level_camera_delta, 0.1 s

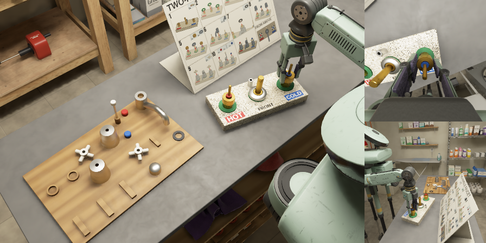R 320 858 823, 0 100 0, 99 0 16, 37. Base. Camera 943, -1 80 60, 100 1 0

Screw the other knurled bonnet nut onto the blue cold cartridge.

R500502499500555500490 B500500500
